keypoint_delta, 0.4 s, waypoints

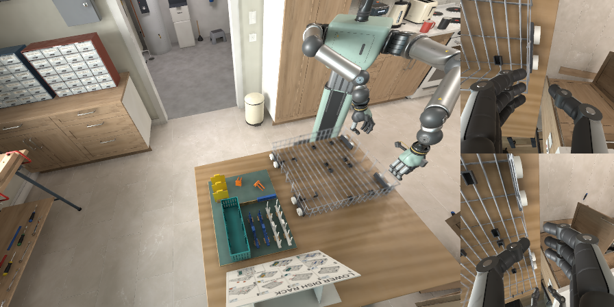R 660 849 858, 31 94 -14, 93 -27 23, 21, tips 0 -20 145, 23 18 147, 0 19 147, -23 18 147. L 741 873 578, 3 100 -6, 97 -1 23, 33, tips 0 26 145, 23 -24 147, 0 -24 147, -23 -25 147. Base. Camera 1014, -7 75 66, 100 10 0

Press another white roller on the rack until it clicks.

R500500500495501499503499501t500499500i500500500m500500500r500501500 L490546508497501499497499497t500499500i500500500m500500500r500500500 B500500500
